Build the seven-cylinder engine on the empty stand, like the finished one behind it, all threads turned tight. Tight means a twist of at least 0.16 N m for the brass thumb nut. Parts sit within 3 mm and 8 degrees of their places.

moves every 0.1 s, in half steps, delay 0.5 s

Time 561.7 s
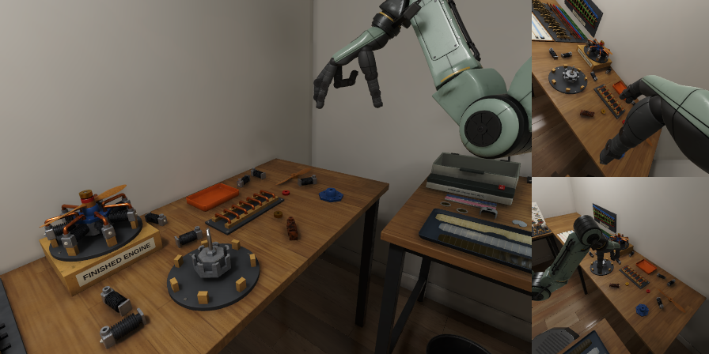C522 R550525426500600500406500534115t520488648i530621650m508624650r486548580e597529364

R545576420500506500500t500501500i500501500m500499500
R539568426500504500500t500501500i501500500m500499500
R533552438500504498500t500508500i500495500m500495500r500501498
R524532455t500499500i501500500m500499500r500501500
R513514475t500498500i500501500r500500501
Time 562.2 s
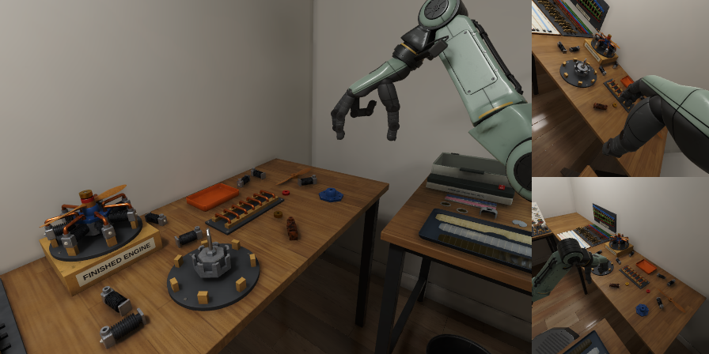C522 R559543410500600500407500538092t520500649i530611650m508612650r486548580e605540343

R504504492498500500500i500502500
R500500498
R500500500
hold
hold
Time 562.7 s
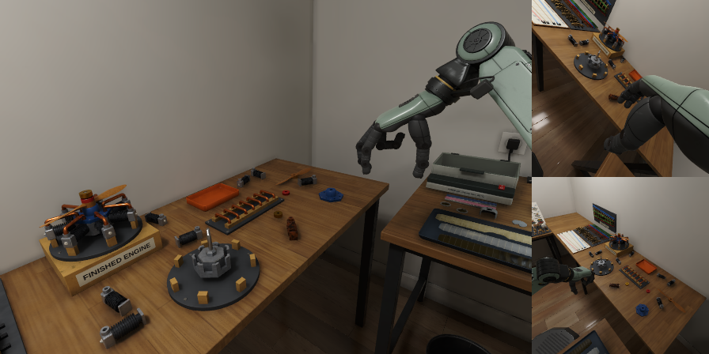C522 R568557393500600501409500541086t520504649i531610650m508609650r486549579e612546315

B499500498
B498500493
B495500486
B492500477
B488500469
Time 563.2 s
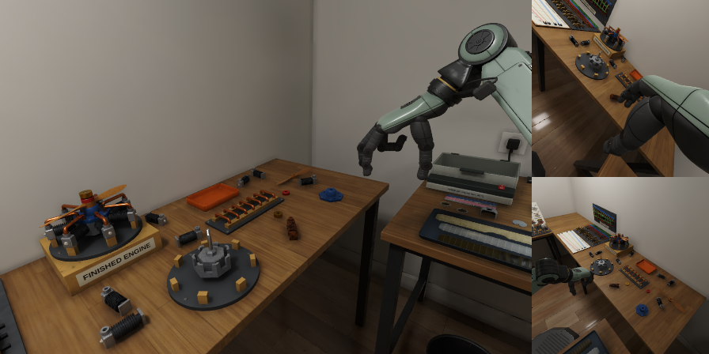C522 R568557393500600500409500541089t520502649i531610650m508610650r486548580e613546314

R504498500 B486500462
B484501456
R502500500 B482501450
B480501447
B478501443
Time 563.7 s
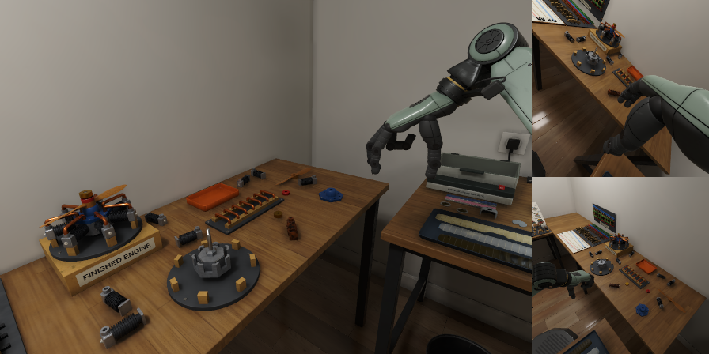C522 R575557395500600500411500546089t520502649i531610650m508610650r486548580e615546314

B477501439
B476501436
B476502434
R500500500 B476502434
B476502436
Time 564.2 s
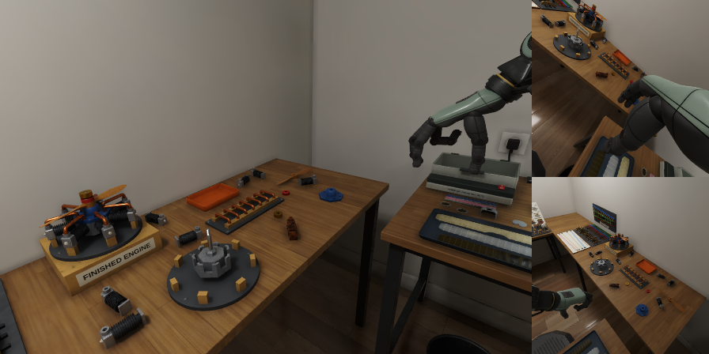C522 R603557400500600500421500561089t520502649i531610650m508610650r486548580e626546313

B476502439
B478501441
B479501445
B481501447
B482501452
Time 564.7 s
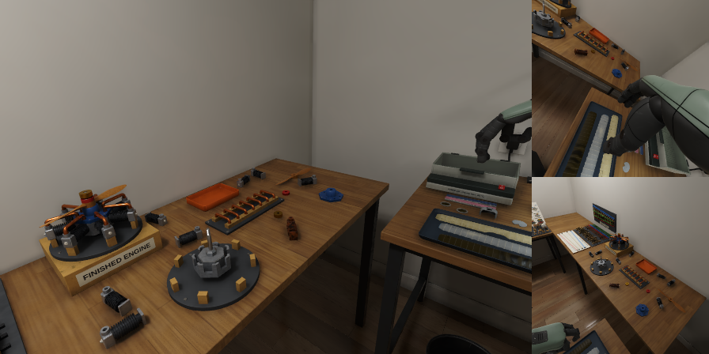C522 R641557398500600500439500579089t520502649i531610650m508610650r486548580e640546308

B485501459
B487501466
B490501473
R496500502 B493501480
B496501488
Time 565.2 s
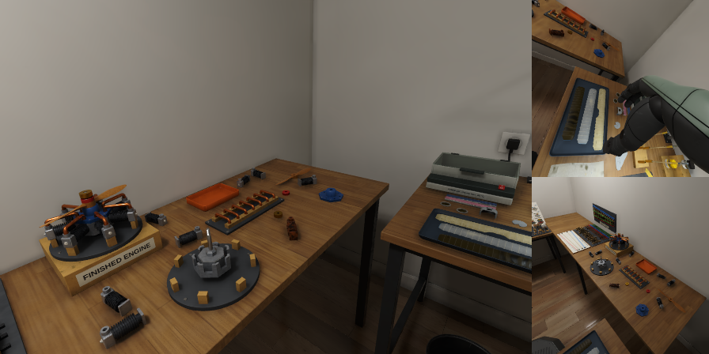C522 R672557389500600500458500591089t520502649i531610650m508610650r486548580e652546301

hold
B500500504
B500500512
B501501520
B501501527
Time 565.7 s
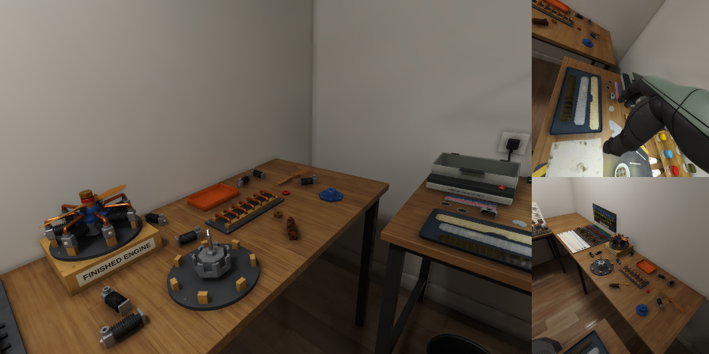C522 R686557381500600500468500595089t520502649i531610650m508610650r486548580e658546296

R498500500 B501501533
B502501540
B502501546
R498500500 B502501551
B502501556
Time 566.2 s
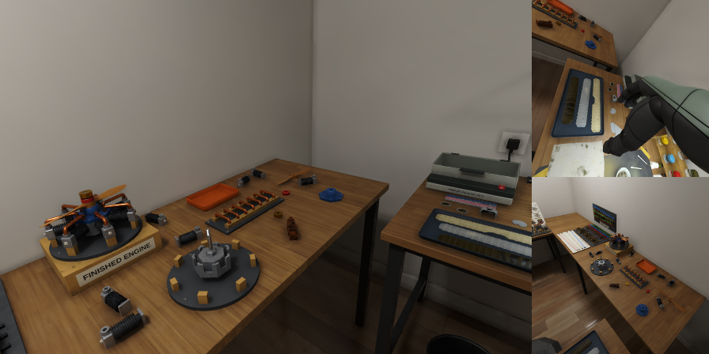C522 R682557382500600500464500593089t520502649i531610650m508610650r486548580e658546295

B502501559
B502501562
B502501565
B502501566
B502501566
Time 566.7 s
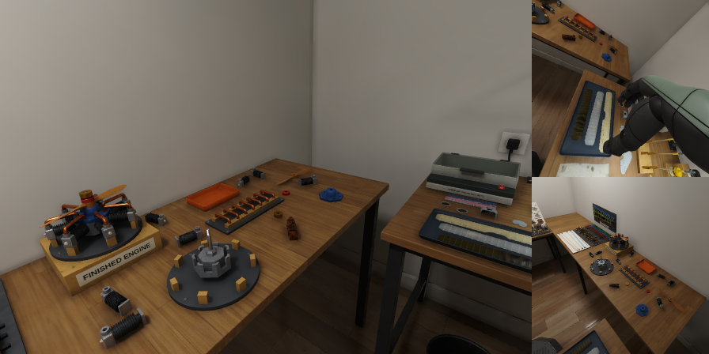C522 R661557385500600500448500586089t520502649i531610650m508610650r486548580e653546295

B502501565
B502501563
B502501561
B502501558
B502501553
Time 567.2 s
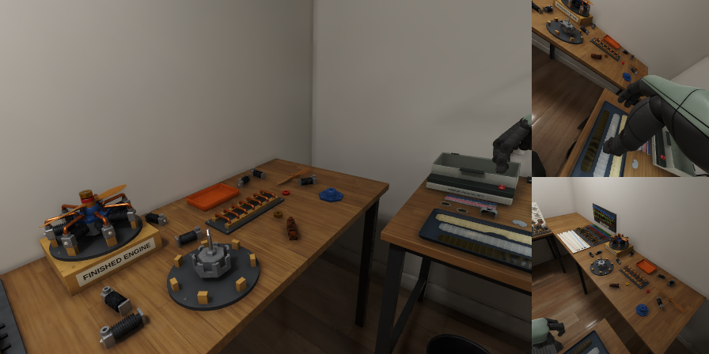C522 R633557382500600500429500570089t520502649i531610650m508610650r486548580e648546293

B501501548
B501501543
B501501538
B501501531
B500501523
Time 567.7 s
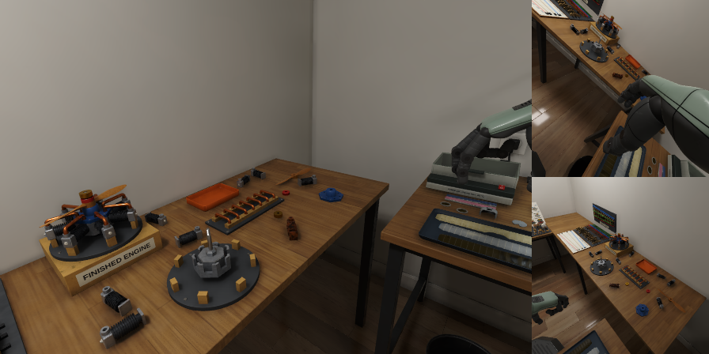C522 R608557373500600500414500552089t520502649i531610650m508610650r486548580e643546290

B500501516
R502500502 B500501509
B501501502
B505501497
B512501494
